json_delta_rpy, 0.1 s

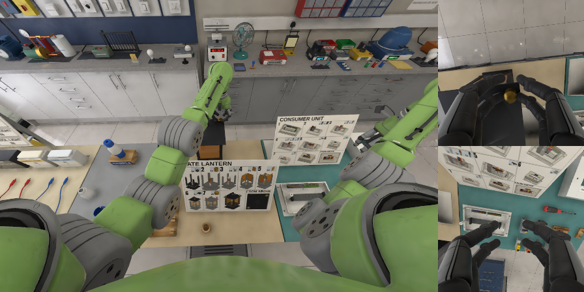R 404 -608 313, 0 1 -100, 19 -98 -1, 39, tips 18 -27 147, 18 28 146, -18 28 146, -18 -28 146. L 661 -38 242, 11 -2 -99, -14 -99 0, 18, tips 18 16 147, 18 -18 146, -18 -19 147, -18 18 146. Base. Head -2 56. Camera 106 -6 798, 55 -2 -83, -4 -100 0

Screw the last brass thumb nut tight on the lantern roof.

{"left": {"position": {"x": 0.2, "y": -1.2, "z": 0.2}, "rotation": {"roll": 0.1, "pitch": 0.1, "yaw": -6.5}, "grip": 0.00, "thumb": {"thumb_x": 0.0, "thumb_y": -12.0, "thumb_z": -6.2}, "index": {"index_x": 0.0, "index_y": 15.2, "index_z": -10.1}, "middle": {"middle_x": 0.0, "middle_y": 16.3, "middle_z": -10.8}, "ring": {"ring_x": 0.0, "ring_y": -14.9, "ring_z": -10.1}}}
